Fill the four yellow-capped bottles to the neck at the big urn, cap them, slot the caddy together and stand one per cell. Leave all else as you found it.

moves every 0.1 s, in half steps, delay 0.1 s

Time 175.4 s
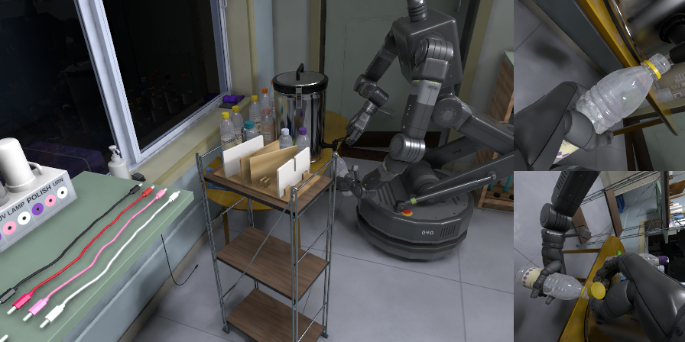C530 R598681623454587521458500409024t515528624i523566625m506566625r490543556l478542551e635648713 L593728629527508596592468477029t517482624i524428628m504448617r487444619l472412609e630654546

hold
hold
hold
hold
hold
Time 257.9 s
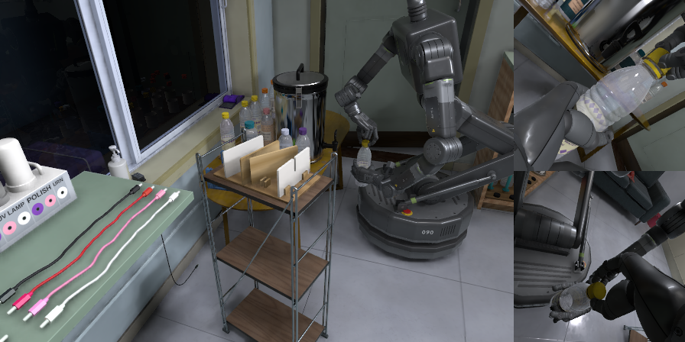C530 R613679613499600500587500451022t512528624i525563624m506566625r490543556l478542551e615643693 L614711623516500599599501484034t517481625i524422628m503443620r486438620l472408608e656652536

R501498502499448498500 L505498497501542497500
R501500502500478500500 L505500497501540497500
R503498501 L503498496499528498500
R503498501500500500500 Li500503500
Rm500487495
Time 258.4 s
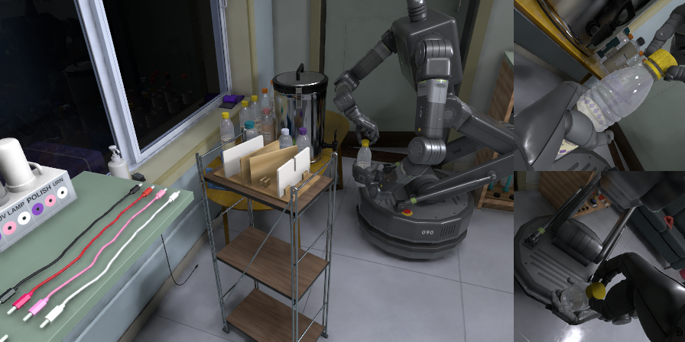C530 R612679613500600500599500489022t514527624i525564624m505565625r490543556l478542551e604635686 L617711622545500589589500455034t517481625i524422628m503443620r486438620l472408608e641651534

hold
hold
Rt502517495i498492498m500493498
R502498499498508501500t500499500i500499500m500499500 L498496501502498499500
R502498499499536503500i500501500m500501500 L496496502502486499500
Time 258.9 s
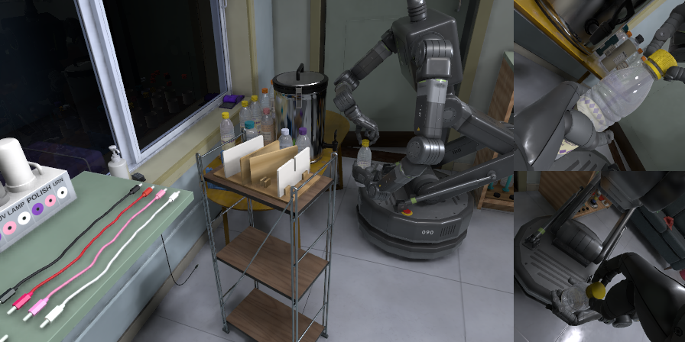C530 R612679613501600500599499490022t514527624i525564624m505565625r490543556l478542551e604635686 L617711622547500589589500453034t517481625i524422628m503443620r486439620l472408608e641651534

R503500501501566502500t500499500i500502500m500502500 L495498503499472498500
R504500503500596500500t501500500i500503500m500503500 L496498505499462498500
R503498501498612501500t501499500i500503500m500503500 L495498503499460498500
R501498502498622501500t502497499i500505500m500504500r500498503l501498502 L495498503499460498500
R500498500498624501500m500504500r500497504l500499502 L494498501500460500500
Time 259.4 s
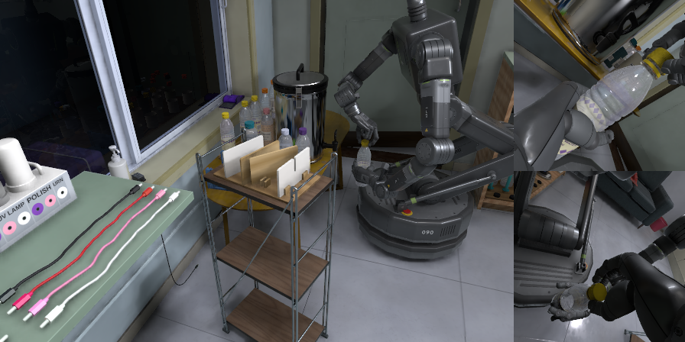C530 R613679613500600501578500438030t514523625i525567625m506568625r490543556l478542551e613641698 L615711622526500597597500474034t517481625i524422628m503443620r486439620l472408608e651651534

R500498500498626501500t501499500i499503501m501503500r500498507l500499504 L495498503500460500500
R502496499498624501500l500499503 L494500501500460500500
R502496499498624501500r500500504l501498504 L494498501500460500500
R500496500499624503500i500501500l501498503 L494498501500460500500
R498496501501624502500r500500502l501499504 L496498500500460500500l501500500
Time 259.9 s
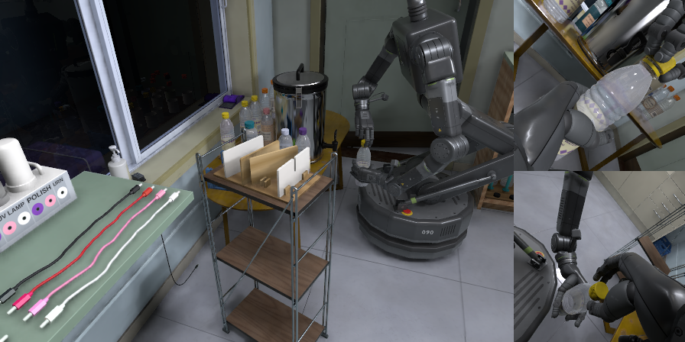C530 R613679613501600500497500400036t515521624i524571625m506572625r490540563l478540555e637651708 L612711623496500600600500504033t518480625i524422628m503443620r486439620l472409608e666653540

R498496501501624502500l500500502 L495498498500460500500
R498496501501612502500 L495500498500458500500
R499498503501594502500 L493500499500460500500
R499498503501558502500l500500501 L495500498500460500500
L494498497500460500500
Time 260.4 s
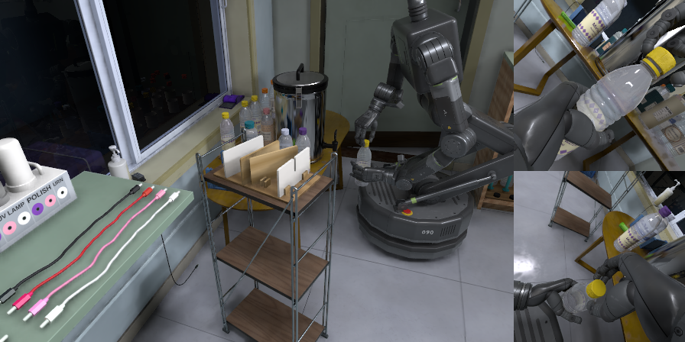C530 R613679613501600500416501446036t515521624i524572625m507573625r490540566l479539559e666660691 L609711622463500593593500537033t518480625i524422628m503443620r486439620l472408608e679653553

R498498501501506502500 L494498497500460500500
L494500497500462500500
L497500499500474500500
L498498501
hold
